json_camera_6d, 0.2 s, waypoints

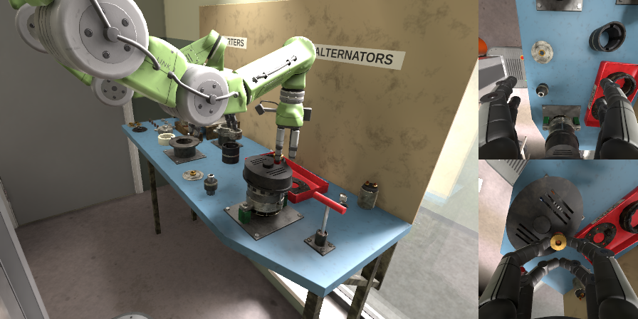R 126 -13 754, -4 90 43, 16 -42 89, 20, tips 18 -17 147, 18 18 147, -18 7 143, -18 -5 143. L -86 -105 915, -4 90 43, 82 -22 53, 126, tips 19 74 147, 18 -73 147, -18 -73 147, -18 74 147. Base. Camera 500, 4 -90 -43
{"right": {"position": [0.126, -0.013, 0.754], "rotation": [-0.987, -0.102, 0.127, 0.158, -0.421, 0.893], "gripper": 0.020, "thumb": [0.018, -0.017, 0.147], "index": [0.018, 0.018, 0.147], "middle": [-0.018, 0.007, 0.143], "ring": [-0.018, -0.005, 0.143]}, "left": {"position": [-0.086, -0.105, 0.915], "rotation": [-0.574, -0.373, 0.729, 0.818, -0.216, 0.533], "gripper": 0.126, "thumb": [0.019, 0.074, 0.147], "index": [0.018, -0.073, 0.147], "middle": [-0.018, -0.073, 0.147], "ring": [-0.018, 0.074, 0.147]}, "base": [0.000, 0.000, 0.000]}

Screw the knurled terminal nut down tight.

{"right": {"position": [0.116, -0.008, 0.743], "rotation": [-0.454, -0.399, 0.797, 0.890, -0.169, 0.423], "gripper": 0.005, "thumb": [0.019, -0.005, 0.142], "index": [0.019, 0.002, 0.141], "middle": [-0.018, 0.003, 0.141], "ring": [-0.018, -0.001, 0.141]}, "left": {"position": [-0.085, -0.105, 0.915], "rotation": [-0.585, -0.367, 0.724, 0.810, -0.221, 0.543], "gripper": 0.126, "thumb": [0.019, 0.075, 0.146], "index": [0.018, -0.073, 0.147], "middle": [-0.018, -0.073, 0.147], "ring": [-0.018, 0.075, 0.147]}, "base": [0.001, 0.000, 0.000]}
